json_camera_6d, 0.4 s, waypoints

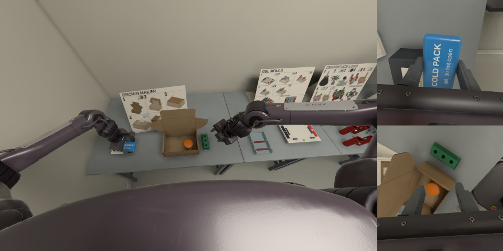R 147 52 665, -21 23 95, 56 82 -7, 52. L -365 124 742, 0 53 85, -2 85 -53, 54. Base. Camera 830, 0 -53 -85
{"right": {"position": [0.147, 0.052, 0.665], "rotation": [0.799, -0.518, 0.305, 0.562, 0.824, -0.074], "gripper": 0.052}, "left": {"position": [-0.365, 0.124, 0.742], "rotation": [1.000, 0.018, -0.008, -0.019, 0.850, -0.527], "gripper": 0.054}, "base": [0.000, 0.000, 0.000]}

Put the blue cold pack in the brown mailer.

{"right": {"position": [0.155, -0.006, 0.680], "rotation": [0.240, -0.921, 0.308, 0.894, 0.333, 0.298], "gripper": 0.045}, "left": {"position": [-0.256, 0.100, 0.747], "rotation": [0.981, 0.166, -0.102, -0.195, 0.833, -0.518], "gripper": 0.050}, "base": [0.000, 0.000, 0.000]}
